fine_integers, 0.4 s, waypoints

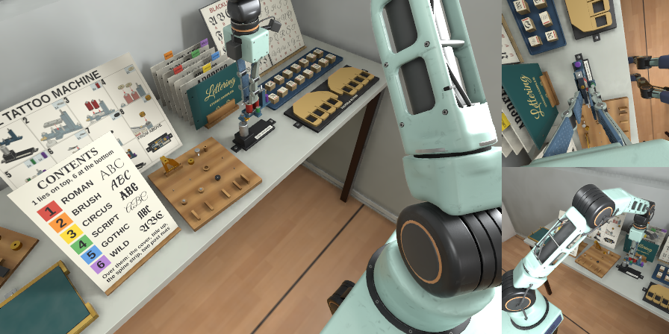R 586 -209 162, 0 0 -100, -100 1 0, 16. Base. Camera 78 279 682, 48 -44 -76, -72 -69 -5
58604,-20854,16237,-22064,22322,1,1647,0,0,0

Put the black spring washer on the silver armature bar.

58562,-20612,18281,-22067,22322,0,1647,-45,13,0
